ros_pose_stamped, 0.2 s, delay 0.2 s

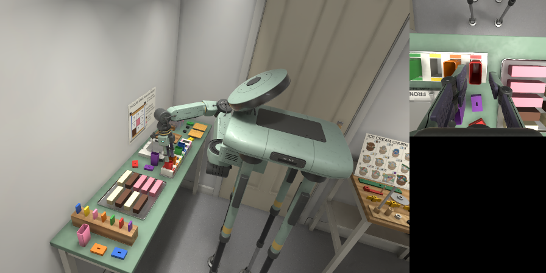R 513 -79 132, -20 0 -98, -3 100 0, 38. Base. Camera 144 909 947, 16 -83 -53, -95 -27 14
pose: {position: {x: 0.5134, y: -0.0795, z: 0.1318}, orientation: {x: 0.014, y: -0.995, z: 0.001, w: 0.101}}
gripper: {position: 0.0382}
base: {forward: 0.0000, left: 0.0000, turn_left: 0.000}

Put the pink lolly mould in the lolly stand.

pose: {position: {x: 0.5344, y: -0.0027, z: 0.1456}, orientation: {x: 0.144, y: -0.986, z: 0.001, w: 0.088}}
